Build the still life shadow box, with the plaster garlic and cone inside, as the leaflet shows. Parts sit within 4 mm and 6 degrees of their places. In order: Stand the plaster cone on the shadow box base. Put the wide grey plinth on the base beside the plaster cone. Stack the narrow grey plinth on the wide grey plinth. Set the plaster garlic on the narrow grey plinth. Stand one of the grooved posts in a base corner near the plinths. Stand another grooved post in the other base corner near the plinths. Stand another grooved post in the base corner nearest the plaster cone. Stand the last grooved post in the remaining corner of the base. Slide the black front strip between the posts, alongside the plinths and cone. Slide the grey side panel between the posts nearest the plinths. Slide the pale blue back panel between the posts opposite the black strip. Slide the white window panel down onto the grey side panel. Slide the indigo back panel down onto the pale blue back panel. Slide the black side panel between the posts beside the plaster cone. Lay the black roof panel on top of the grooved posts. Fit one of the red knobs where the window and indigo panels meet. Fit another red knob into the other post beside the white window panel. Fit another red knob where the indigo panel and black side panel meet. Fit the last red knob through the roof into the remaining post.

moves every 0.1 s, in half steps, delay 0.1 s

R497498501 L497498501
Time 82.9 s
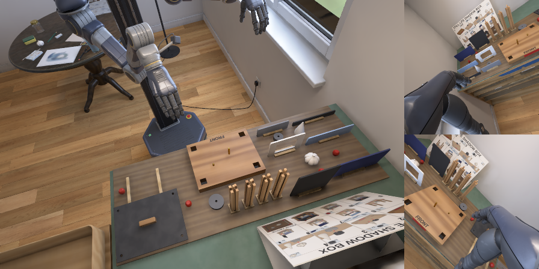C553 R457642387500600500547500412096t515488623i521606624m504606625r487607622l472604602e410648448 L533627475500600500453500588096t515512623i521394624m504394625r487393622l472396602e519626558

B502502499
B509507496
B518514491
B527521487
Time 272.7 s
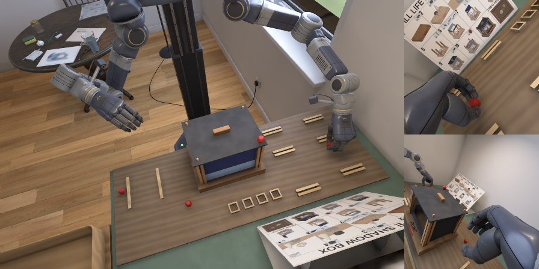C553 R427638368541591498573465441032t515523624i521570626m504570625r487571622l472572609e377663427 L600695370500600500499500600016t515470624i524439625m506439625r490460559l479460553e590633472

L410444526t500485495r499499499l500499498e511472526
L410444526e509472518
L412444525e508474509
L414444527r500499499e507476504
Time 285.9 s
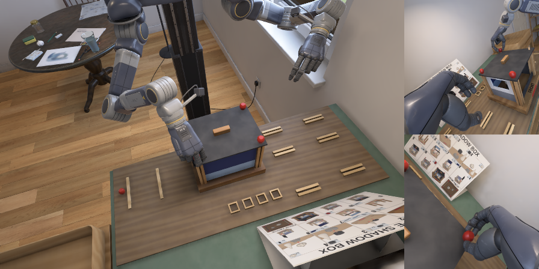C553 R477656339499600499551500414016t514532624i524563625m506562624r490542556l478542551e402645390 L565638407466591476531535588038t515480624i524427625m506426626r490460566l478461560e582642506

R497504503
hold
hold
hold
R497498501t501507498i499495498m500498499
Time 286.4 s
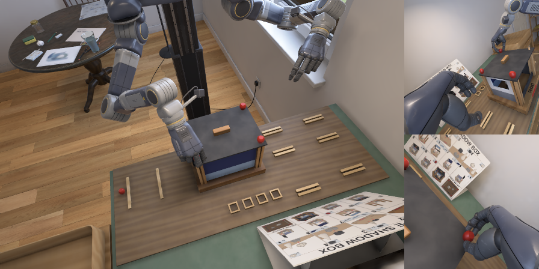C553 R476657339499600499551500414016t514532624i524563625m506562624r490542556l478542551e402646390 L565639407466591476531535588038t515480624i524427625m506426626r490460566l478461560e582642506

R497496501t501500500i500499500m500499500
Rt500498500i500502500m500501500
R499492502t500497500i500503500m500503500
R497470501t500497500i500504500m500504500
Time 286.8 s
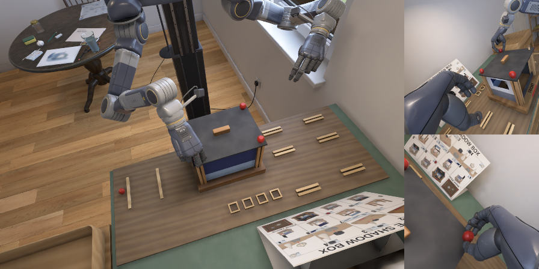C553 R476657339499600499551500414019t515530624i525565625m506563625r490542556l478542551e402645390 L565638407466591476531535588038t515480624i524427625m506426626r490460566l478461560e582642506

R493446502500502500500t500492500i500508500m500509500r500499502l500499501
R470440501500508500500t500492500r500497503l500499504
R441452500500512500500i499505500m500506501r500499506l500499503
R419490497501514498500r500499504l501499505
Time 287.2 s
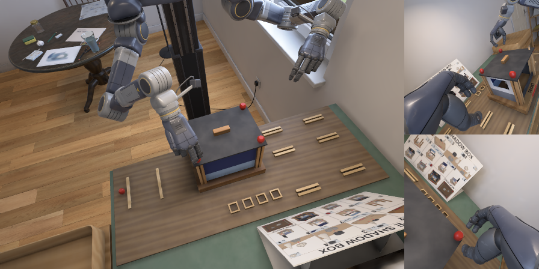C553 R472646339499600499548499412035t515522624i525573625m506571625r490540558l478540553e402641387 L565639407466591476531535588038t515480624i524427625m506426626r490460566l478461560e582642506

R408526498501514498500r500500503l500500503e444530539
R406550498500514500500m501501500r500500502l500500503
R411558497500514500500r500500502l500500502
R415560498500514500500r500500502
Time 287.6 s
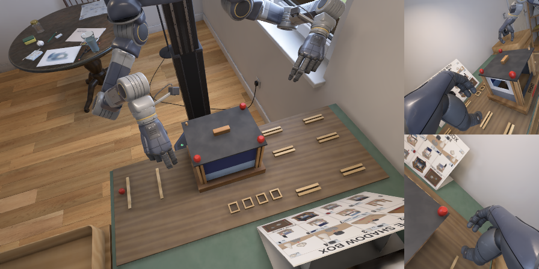C553 R453653338500600499538499408038t514521624i524573625m506573625r490540563l478540557e391646395 L565638407466591476531535588038t515480624i524427625m506426626r490460566l478461560e582642506

R416560499500514500500r500500502
R415560498502516501500r500500502l501500501e472540562
R415562498500516500500r500500502e478536562
R415562498500514500500l500499501e486536565
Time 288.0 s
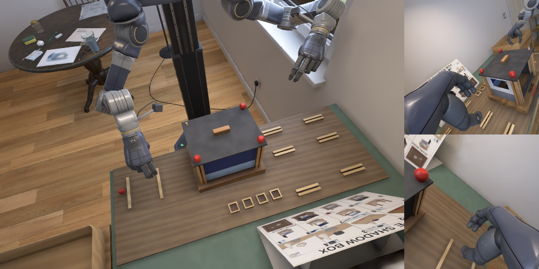C553 R435666337500600500527500404038t514521624i524573625m507573625r490540565l479540559e384657409 L565639407466591476531535588038t515480624i524427625m506426626r490460566l478461560e582642506

R416560499500514500500l500499501e493532561
R415560496500514500500e497528556
R415562496500514500500e500526552
R416562499499516502500e504522547
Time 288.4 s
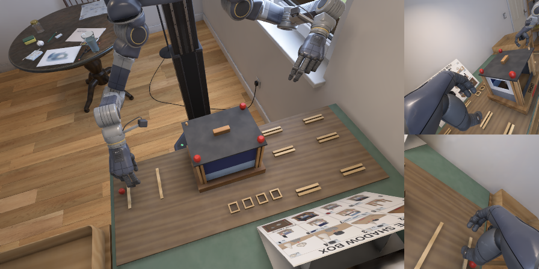C553 R416680337501600500517500401038t514521624i524573625m507573625r490540566l479539560e382664423 L565638407466591476531535588038t515480624i524427625m506426626r490460566l478461560e582642506

R416560499499516502500
R419558497500514500500
R425556499500512500500
R446550500500510500500
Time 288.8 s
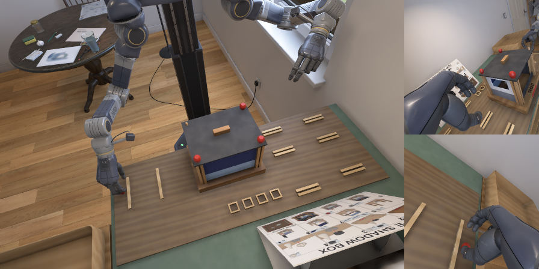C553 R398693336500600500506500400038t514521624i524573625m507573625r490540566l479539560e383669433 L565638407466591476531535588038t515480624i524427625m506426626r490460566l478461560e582642506

R466538500500508500500
R485522501
R495506503
hold
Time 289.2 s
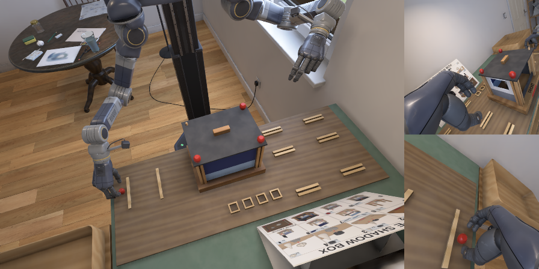C553 R392701336500600500501500400038t514521624i524573625m507573625r490540566l479539560e384670436 L565638407466591476531535588038t515480624i524427625m506426626r490460566l478461560e582642506

hold
R500516500
R500532500
R502534501
R502526501497500501500
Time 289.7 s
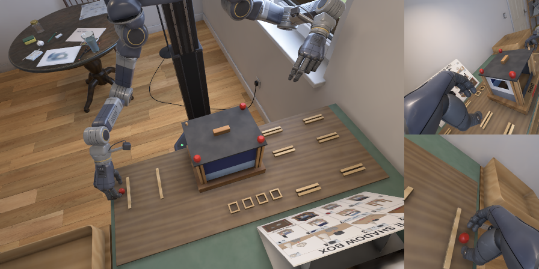C553 R392704335500600500501500400038t514521624i524573625m507573625r490540566l479539560e386671437 L565638407466591476531535588038t515480624i524427625m506426626r490460566l478461560e582642506

R499516502
R499504504500500500500
hold
hold
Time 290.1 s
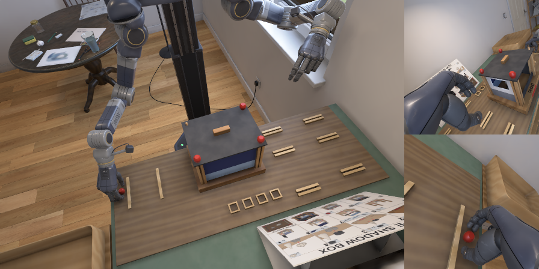C553 R392708336500600500501500400038t514521624i524573625m507573625r490540566l479539560e387672438 L565638407466591476531535588038t515480624i524427625m506426626r490460566l478461560e582642506

Rt501503500i500496500m500496500
Rt501511500i500488500m500488500
Ri500488500m500488500
Rt500510500i500489500m500489500
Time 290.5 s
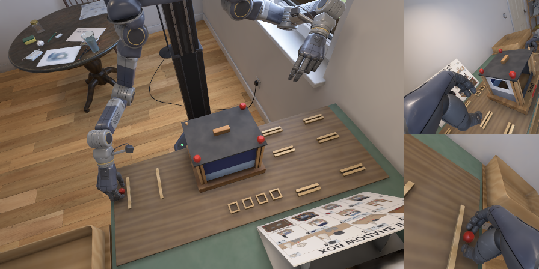C553 R392708335500600500501500400025t515526624i524567626m507566626r490540566l479539560e387672438 L565638407466591476531535588038t515480624i524427625m506426626r490460566l478461560e582642506

Rt499500500
Rt500504499i499498499m499498499r500500499l500500499
Rt501511497i499496498m499496497r500500497l501500497
Rt502517495i499495498m499495497
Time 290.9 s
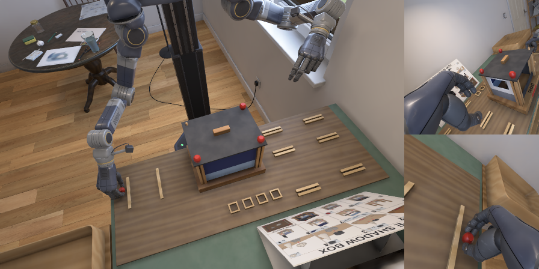C553 R392708335500600500501500400019t515528625i524561626m506561626r490540566l478539559e387672438 L565638407466591476531535588038t515480624i524427625m506426626r490460566l478461560e582642506

Ri499494498r500500497
R499496502t501516495i499492497m500493497r500500497l501500497
R499488502t501515496i499491497m500492497e490494497
R503464503500498500500r500500497e483490495
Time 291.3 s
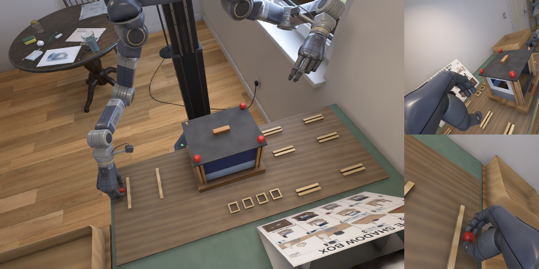C553 R392707335500600500501500400016t515530624i524562625m506561625r490540562l479539556e387672438 L565638407466591476531535588038t515480624i524427625m506426626r490460566l478461560e582642506

R510442507500494500500r500500497l500500498
R531428520500490500500
R554424534500486500500
R570428543500484500500r500501498l500501498
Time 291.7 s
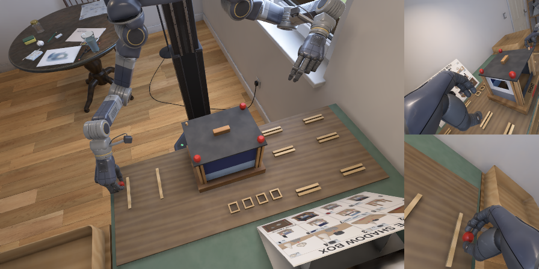C553 R397694338500600500507500400016t515530624i524561625m506561625r490539559l479539553e384670436 L565638407466591476531535588038t515480624i524427625m506426626r490460566l478461560e582642506

R577436548501484498500e497498495
R581440549501484498500
R581442549502484501500i498492498r499501499l500501499
R583442549502484501500
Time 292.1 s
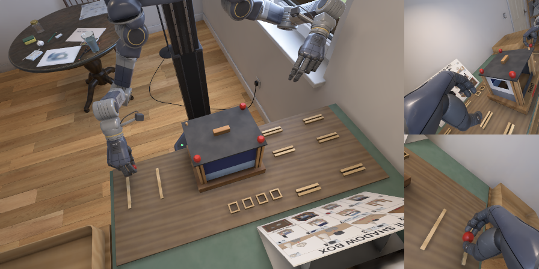C553 R414680348500600499519499402016t515530624i524561625m506561625r491540557l479540552e384670436 L565638407466591476531535588038t515480624i524427625m506426626r490460566l478461560e582642506

R581442549501484498500
R581440549501484498500m500493497r500502499l500501499e492478453
R581440549502484501500
R581442549502484501500
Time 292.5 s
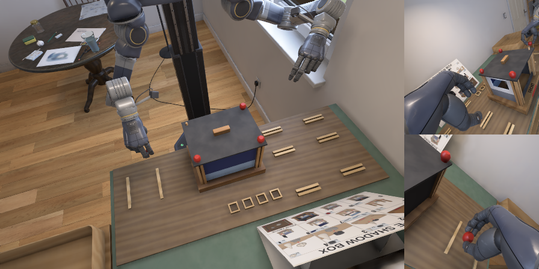C553 R432667359500600499530499405016t515530624i524561626m506561625r490542556l478541551e384668428 L565638407466591476531535588038t515480624i524427625m506426626r490460566l478461560e582642506

R581442549501484498500
R579442548501484498500
R579442548501484498500e516440409
R581450549500484500500e509418406
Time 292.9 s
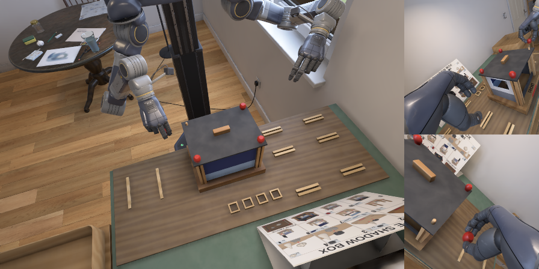C553 R450655369500600500542499409016t515530624i524561626m506561625r490543556l478542550e387660412 L565639407466591476531535588038t515480624i524427625m506426626r490460566l478461560e582642506

R577464548500486500500e510414417
R556496535503488499500e502444454
R529522520503492499500e496488492
R510520509501496498500
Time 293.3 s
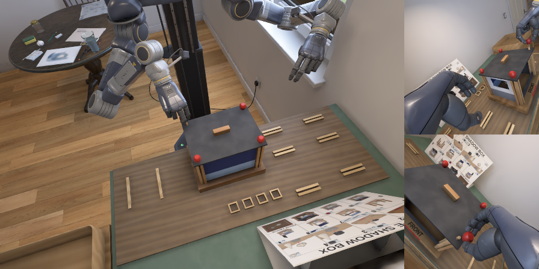C553 R465650377499600500550500414016t515530624i524561626m506561625r490543556l478542550e388645395 L565639407466591476531535588038t515480624i524427625m506426626r490460566l478461560e582642506

hold
hold
R497500501
hold
hold
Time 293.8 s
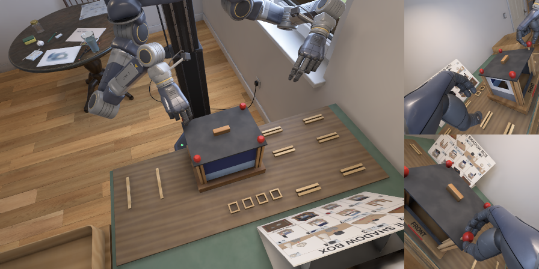C553 R466652378500600500551500414016t515530624i524561626m506561625r490543556l478542550e388646396 L565638407466591476531535588038t515480624i524427625m506426626r490460566l478461560e582642506

R497500501
hold
R497500501
hold
Rt502516495m500494498
hold
R498502499
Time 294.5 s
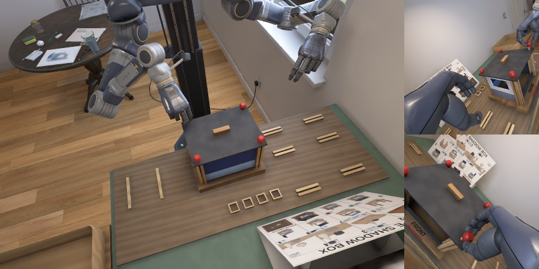C553 R466652378500600500551500414016t515530624i524561626m506561625r490543556l478542550e388646397 L565638407466591476531535588038t515480624i524427625m506426626r490460566l478461560e582642506

R501504498502500501500
R501506498
R500506500
R497508501
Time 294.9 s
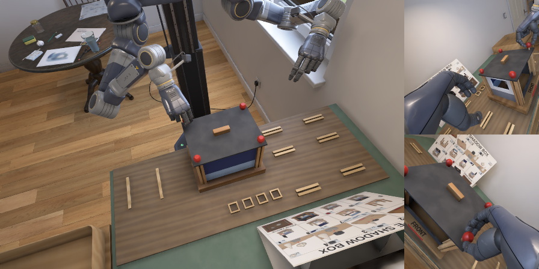C553 R466653377500600501551501414016t515530624i524561626m507561625r490543556l478542550e388646397 L565638407466591476531535588038t515480624i524427625m506426626r490460566l478461560e582642506

R497508503
R497508503
R497508501
R497508501
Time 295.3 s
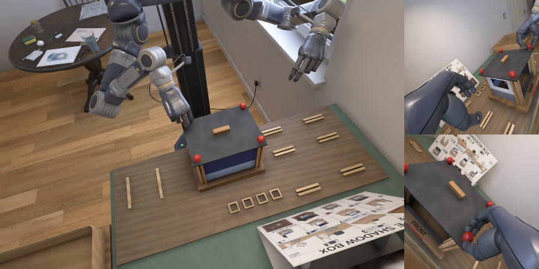C553 R466655377500600501551501414016t515530624i524561626m507561625r490543556l478542550e387648398 L565638407466591476531535588038t515480624i524427625m506426626r490460566l478461560e582642506

R499508502
hold
hold
R497500501
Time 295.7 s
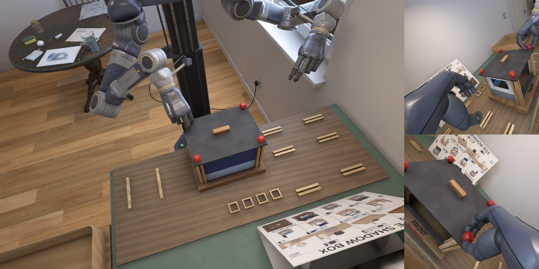C553 R466657377500600501551501414016t515530624i524561626m507561626r490543556l478542550e387649399 L565638407466591476531535588038t515480624i524427625m506426626r490460566l478461560e582642506

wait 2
Rt501508498i499495499m500497499
R497498501t500499500i500499500m500499500
Rt500498500i500501500m500502500
R497494503t500497500i500503500m500503500
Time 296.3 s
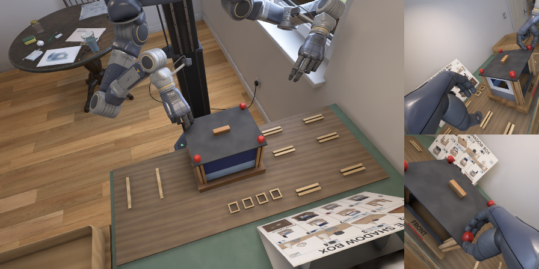C553 R466657377500600501551501414017t516529624i524562626m507562626r490543556l478542550e387649399 L565638407466591476531535588038t515480624i524427625m506426626r490460566l478461560e582642506

R497472503t500497500i500504500m500504500
R497446503t500493500i500510500m500509500r500499502l500499501e501450463
R488426505i500509499m500509499r500497503l501498505e481408454
R474418509r500498506l500499504e461386465
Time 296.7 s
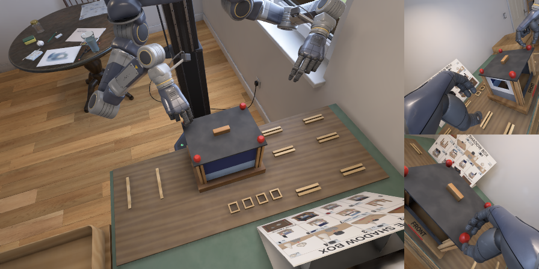C553 R466651378500600501551501414026t515525624i524567626m507566626r490542556l478541551e388644395 L565638407466591476531535588038t515480624i524427625m506426626r490460566l478461560e582642506

R448432517500500500500m500503500r500499504l501498504e430396501
R424452526l500499504e407418542
R413476529r500500502l501499504e404460570
R415494530r500500502l500501503e420506582
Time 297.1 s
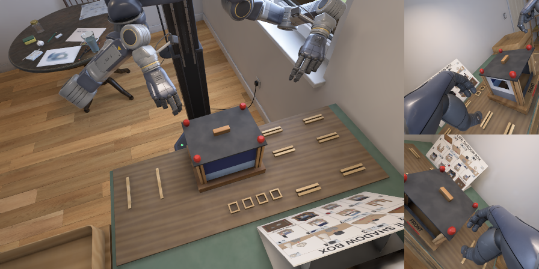C553 R456636381500600500551500414038t515521624i524573625m507573625r490540561l479539556e373622395 L565639407466591476531535588038t515480624i524427625m506426626r490460566l478461560e582642506

R432506523r500500502l501500502
R453510515r500500502l500500501
R477508507r500500502
Rr500500502
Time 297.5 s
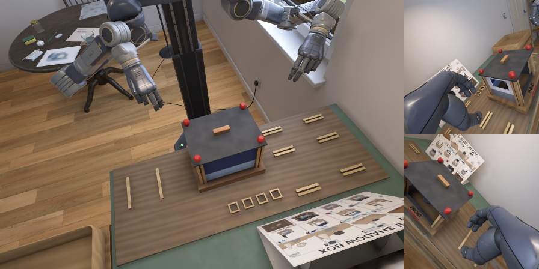C553 R441637385500600500551500414038t515520624i524573625m507573626r490540564l479539559e360626410 L564638407466591476531535588038t515480624i524427625m506426626r490460566l478461560e582642506

hold
hold
hold
hold
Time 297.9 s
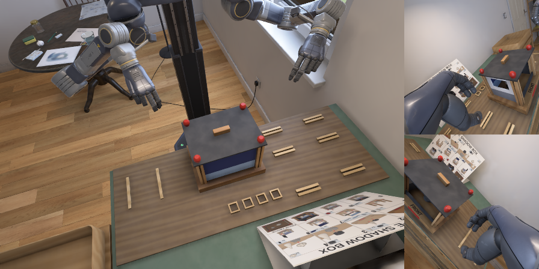C553 R440637386500600501551501414038t515520624i524573625m507573626r490540566l478539559e360626411 L565639407466591476531535588038t515480624i524427625m506426626r490460566l478461560e582642506

hold
hold
hold
hold
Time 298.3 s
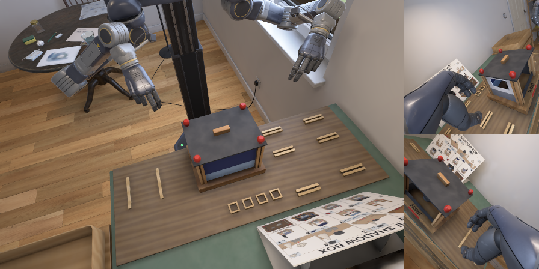C553 R440637386500600501551501414038t515520624i524573625m507573626r490540566l478539559e360626411 L565638407466591476531535588038t515480624i524427625m506426626r490460566l478461560e582642506

hold
hold
hold
hold
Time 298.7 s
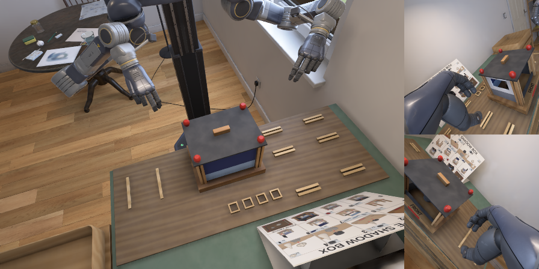C553 R440637386500600501551501414038t515520624i524573625m507573626r490540566l478539559e360626411 L565638407466591476531535588038t515480624i524427625m506426626r490460566l478461560e582642506

done
